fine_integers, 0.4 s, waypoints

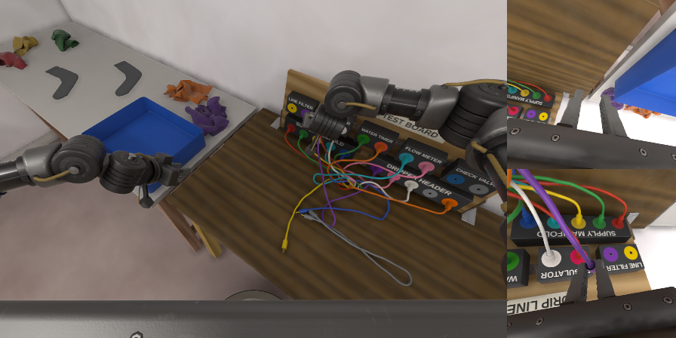R 673 -220 219, 71 -18 -68, 24 97 -1, 14. L 520 221 174, 58 -32 -75, 48 88 0, 28. Base. Head 0 54. Camera 123 0 725, 58 0 -81, 0 -100 0
67294,-21972,21902,2813,23047,-1324,1383,51967,22137,17421,5970,23532,-2250,2782,0,0,0,-12,9476

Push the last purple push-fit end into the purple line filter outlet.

73172,-16992,20386,6318,22186,-3013,0,51964,22125,17428,5972,23527,-2262,2782,0,0,-4,-15,9475
